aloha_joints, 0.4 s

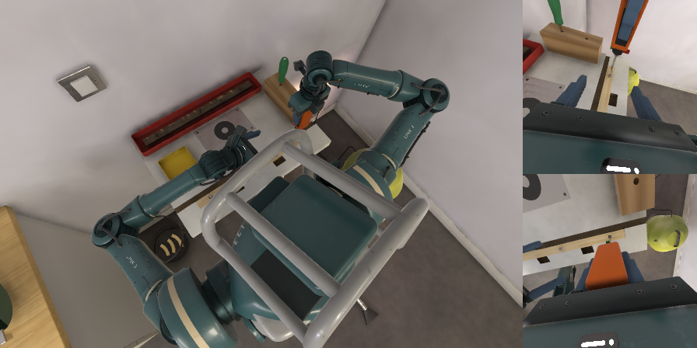R joints 118 79 -99 128 -74 101 51, 324 -315 171, 1 0 -100, -2 -100 0, 42. L joints 68 17 -80 116 -118 41 12, 329 -178 133, 3 -88 -47, -100 -4 1, 80. Torso joints 407. Base. Camera 43 95 884, 27 -25 -93, -60 -80 4
[1.192, 0.295, -1.390, 2.029, -2.056, 0.714, 0.210, 0.73, 2.054, 1.378, -1.722, 2.241, -1.300, 1.759, 0.897, 0.38, 0.407, 0.000, 0.000, 0.000]

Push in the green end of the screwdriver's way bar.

[1.192, 0.293, -1.391, 2.025, -2.054, 0.713, 0.207, 0.73, 2.027, 1.387, -1.734, 2.254, -1.329, 1.732, 0.895, 0.29, 0.407, 0.000, 0.000, 0.000]
